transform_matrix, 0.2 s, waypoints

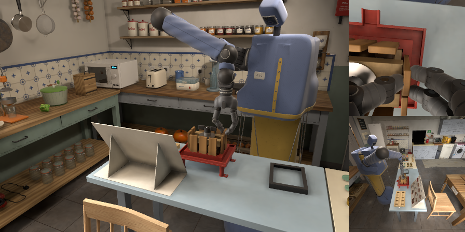R 572 -68 1035, 1 3 -100, -20 98 3, 3, tips 0 -14 176, 15 12 177, -15 12 178. Base. Camera 1665 417 1520, -76 -55 -33, -58 81 -3
matrix: -0.979 -0.203 0.008 0.572 -0.203 0.979 0.032 -0.068 -0.014 0.030 -0.999 1.035; gripper: 0.003; thumb: 0.000 -0.014 0.176; index: 0.015 0.012 0.177; middle: -0.015 0.012 0.178
base: 0.000 0.000 0.000

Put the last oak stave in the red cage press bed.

matrix: -0.979 -0.206 0.010 0.572 -0.205 0.978 0.032 -0.068 -0.016 0.029 -0.999 1.023; gripper: 0.000; thumb: 0.000 0.013 0.161; index: 0.015 -0.009 0.167; middle: -0.015 -0.010 0.167
